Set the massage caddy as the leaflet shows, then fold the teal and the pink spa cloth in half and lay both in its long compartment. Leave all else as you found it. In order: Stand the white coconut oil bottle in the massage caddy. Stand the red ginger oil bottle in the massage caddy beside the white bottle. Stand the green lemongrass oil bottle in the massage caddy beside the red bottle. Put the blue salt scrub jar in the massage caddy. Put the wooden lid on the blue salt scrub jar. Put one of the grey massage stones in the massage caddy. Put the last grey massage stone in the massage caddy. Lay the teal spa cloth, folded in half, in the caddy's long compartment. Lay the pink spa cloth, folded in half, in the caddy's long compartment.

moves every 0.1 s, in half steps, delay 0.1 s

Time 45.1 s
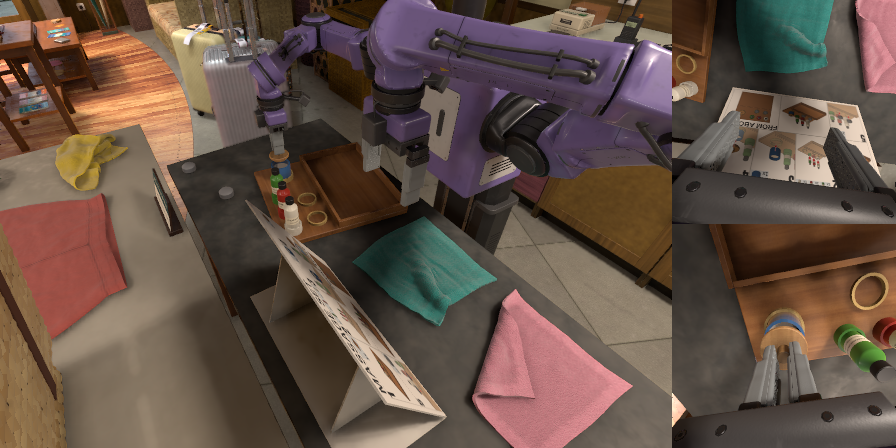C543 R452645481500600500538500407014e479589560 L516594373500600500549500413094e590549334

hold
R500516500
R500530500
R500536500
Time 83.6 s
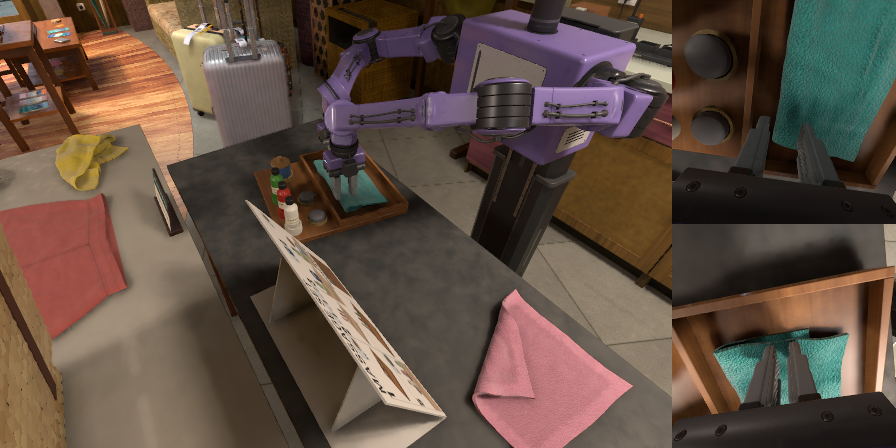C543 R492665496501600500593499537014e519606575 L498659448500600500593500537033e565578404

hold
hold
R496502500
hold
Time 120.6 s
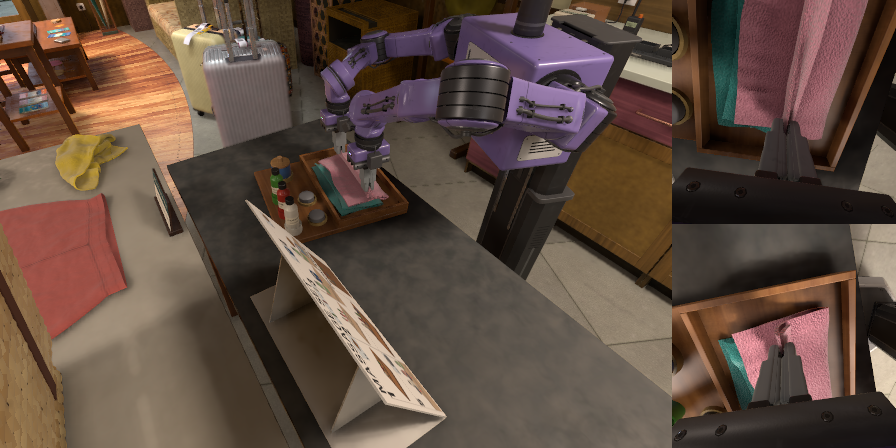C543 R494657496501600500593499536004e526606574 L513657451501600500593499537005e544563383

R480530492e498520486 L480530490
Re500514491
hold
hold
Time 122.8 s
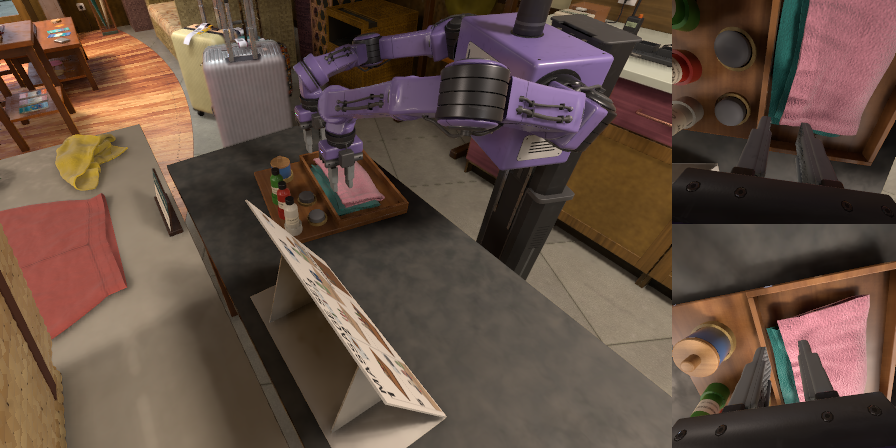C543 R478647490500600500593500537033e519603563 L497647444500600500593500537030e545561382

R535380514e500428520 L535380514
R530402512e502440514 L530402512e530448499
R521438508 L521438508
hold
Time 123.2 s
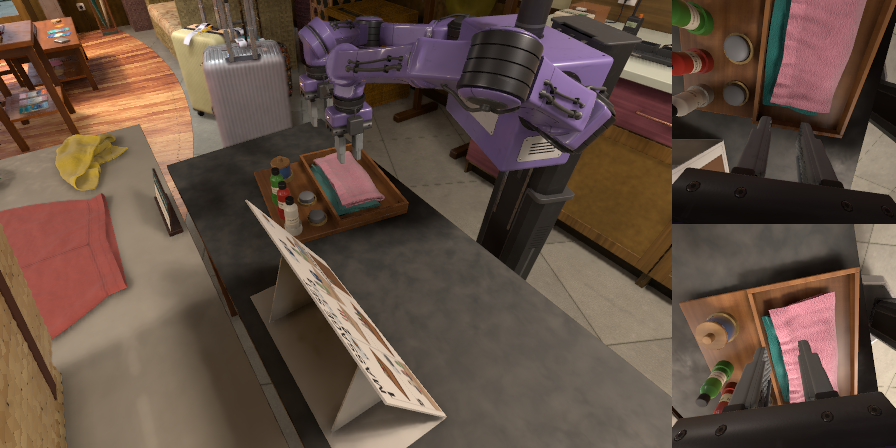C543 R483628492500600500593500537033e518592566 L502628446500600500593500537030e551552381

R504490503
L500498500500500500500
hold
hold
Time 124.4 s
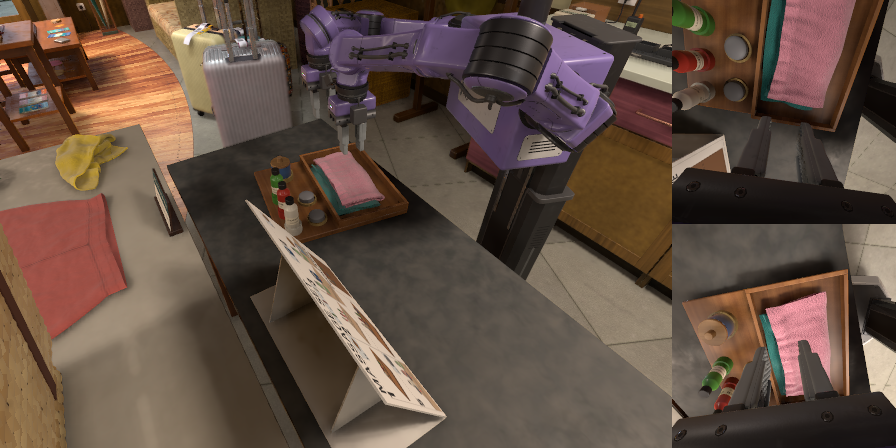C543 R485624493500600500593500537033e519589567 L503624447500600500593500537030e552550381

hold
hold
hold
hold
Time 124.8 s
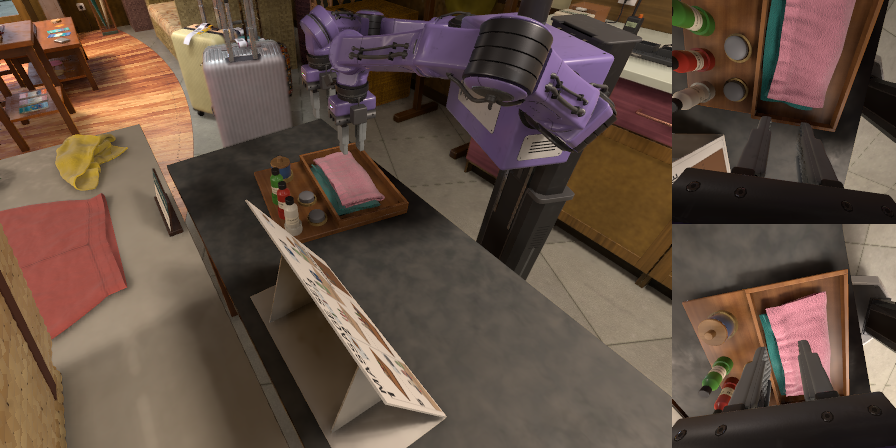C543 R485624493500600500593500537033e519589567 L503624447500600500593500537030e552550381

done
